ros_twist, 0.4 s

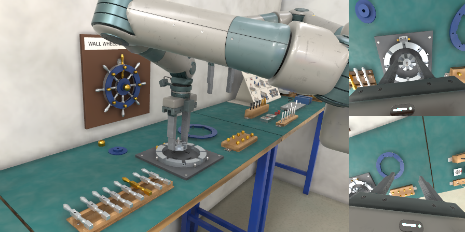R 607 -176 958, 0 0 -100, -36 -93 0, 87. L 532 163 828, 1 0 -100, 10 -100 0, 60. Base. Camera -37 809 1186, 65 -71 -29, -73 -68 4

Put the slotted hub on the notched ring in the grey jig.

right_twist: {linear: {x: 0.000, y: 0.000, z: 0.000}, angular: {x: 0.00, y: 0.00, z: 0.00}}
right_gripper: {position: 0.087}
left_twist: {linear: {x: -0.015, y: 0.006, z: -0.020}, angular: {x: 0.00, y: -0.01, z: -0.03}}
left_gripper: {position: 0.050}
cmd_vel: {linear: {x: 0.000, y: 0.000}, angular: {z: 0.000}}
